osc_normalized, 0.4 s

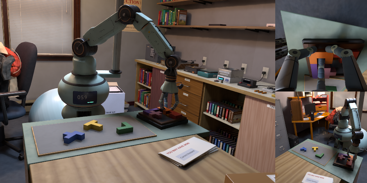R 376 421 47, 0 -3 -100, 99 -12 0, 29, tips 0 -22 146, 19 11 146, -20 12 146. Base. Camera 1531 -70 438, -94 26 -24, 25 97 6

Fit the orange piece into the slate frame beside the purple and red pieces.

[0.001, 0.001, -0.023, 0.000, 0.000, 0.000, 0.80, 0.000, 0.000, 0.000, 0.000, 0.000, 0.000, 0.000, 0.000, 0.000, 0.000, 0.000, 0.000]
